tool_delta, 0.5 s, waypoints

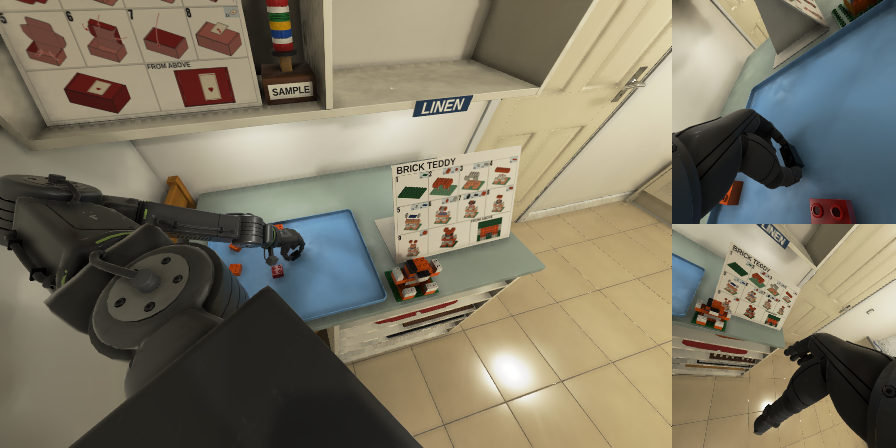R 380 246 -23, 0 100 0, 34 0 94, 81, tips 13 -10 103, 18 89 104, 3 90 105, -11 90 102, -24 88 86. L -130 589 393, 0 100 0, -74 0 -68, 19, tips 13 -17 104, 13 -61 105, 6 -37 63, -8 -34 55, -18 -32 50. Base. Head 43 49. Camera 612, 0 75 66, 100 0 0

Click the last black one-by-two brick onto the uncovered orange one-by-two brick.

R500500500t500500500 L502499475500500504481t502472491i504529489m500500497r500500497l500499498 B500500500 E499500
